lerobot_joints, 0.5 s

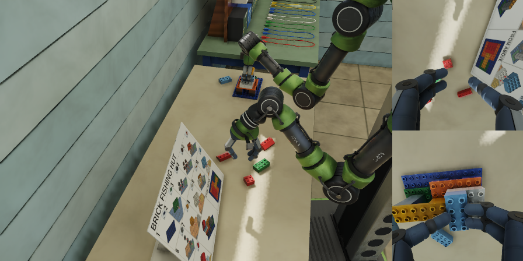R joints 43 9 110 -35 -97 -127, 360 -568 826, 1 1 -100, 29 96 1, 19, tips 0 -18 127, 12 18 128, -12 18 129. L joints -29 8 129 -19 -101 -160, 454 52 919, -1 0 -100, 100 1 -1, 35, tips 0 27 145, 12 -25 147, -12 -25 147. Torso joints 540. Base. Camera 575 803 1724, 3 -74 -67, -100 -1 -4
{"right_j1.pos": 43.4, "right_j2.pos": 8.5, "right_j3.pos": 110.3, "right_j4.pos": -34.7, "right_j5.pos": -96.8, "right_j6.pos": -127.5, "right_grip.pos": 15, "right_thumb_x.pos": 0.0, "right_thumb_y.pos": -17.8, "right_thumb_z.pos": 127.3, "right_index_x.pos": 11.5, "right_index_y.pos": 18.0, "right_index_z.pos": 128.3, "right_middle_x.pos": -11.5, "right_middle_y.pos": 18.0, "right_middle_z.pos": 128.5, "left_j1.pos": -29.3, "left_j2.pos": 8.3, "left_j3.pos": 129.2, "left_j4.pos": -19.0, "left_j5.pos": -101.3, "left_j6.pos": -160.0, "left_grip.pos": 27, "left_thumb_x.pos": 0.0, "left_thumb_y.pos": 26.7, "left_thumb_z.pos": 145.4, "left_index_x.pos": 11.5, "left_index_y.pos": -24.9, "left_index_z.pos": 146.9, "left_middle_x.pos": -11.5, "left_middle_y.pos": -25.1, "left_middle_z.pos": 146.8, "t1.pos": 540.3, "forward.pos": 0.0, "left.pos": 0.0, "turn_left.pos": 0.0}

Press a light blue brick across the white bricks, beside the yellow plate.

{"right_j1.pos": 43.4, "right_j2.pos": 8.9, "right_j3.pos": 110.2, "right_j4.pos": -34.5, "right_j5.pos": -98.0, "right_j6.pos": -128.2, "right_grip.pos": 3, "right_thumb_x.pos": 0.0, "right_thumb_y.pos": -12.8, "right_thumb_z.pos": 127.1, "right_index_x.pos": 11.5, "right_index_y.pos": 13.3, "right_index_z.pos": 128.7, "right_middle_x.pos": -11.5, "right_middle_y.pos": 13.3, "right_middle_z.pos": 128.7, "left_j1.pos": -29.4, "left_j2.pos": 8.5, "left_j3.pos": 129.2, "left_j4.pos": -19.1, "left_j5.pos": -101.6, "left_j6.pos": -160.0, "left_grip.pos": 27, "left_thumb_x.pos": 0.0, "left_thumb_y.pos": 27.3, "left_thumb_z.pos": 145.3, "left_index_x.pos": 11.5, "left_index_y.pos": -25.7, "left_index_z.pos": 146.9, "left_middle_x.pos": -11.5, "left_middle_y.pos": -25.2, "left_middle_z.pos": 146.8, "t1.pos": 538.9, "forward.pos": 0.0, "left.pos": -0.1, "turn_left.pos": 0.0}
